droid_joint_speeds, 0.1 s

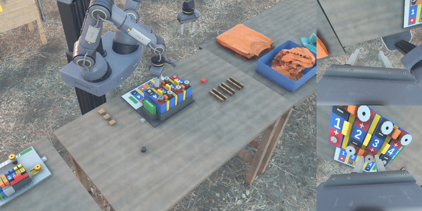R joints -30 33 -9 109 -19 48 25, 409 -74 152, 0 0 -100, 20 -98 0, 32. L joints 36 8 26 111 -27 61 -37, 371 330 217, 0 0 -100, -63 -77 0, 58. Torso joints 584. Base. Camera 992 -1107 1213, -34 60 -72, 87 49 0

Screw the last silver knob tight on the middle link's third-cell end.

[0.38, -0.01, 0.50, -0.01, -0.31, 0.12, -1.79, 0.71, 0.00, 0.00, 0.00, 0.00, 0.00, 0.00, 0.00, 0.48, 0.000, 0.000, 0.000, 0.00]
